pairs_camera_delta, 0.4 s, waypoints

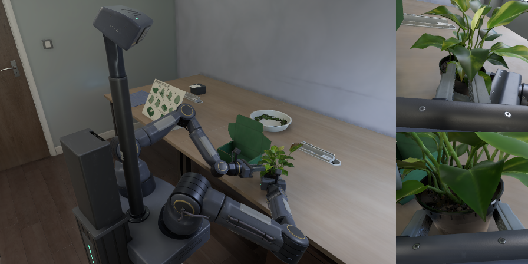R 370 228 1311, 15 -24 96, 99 8 -13, 73. L 310 174 1262, 95 1 32, 30 32 -90, 17. Base. Camera 848, 0 -89 -46

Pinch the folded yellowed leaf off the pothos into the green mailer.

R: position x=+0 y=+4 z=+2 rotation rx=-0.8 ry=+0.4 rz=-0.1 grip=-3 | L: position x=-10 y=-13 z=-12 rotation rx=+0.2 ry=+0.6 rz=-1.0 grip=-3 | base forward=+0 left=+0 turn_left=+0.0
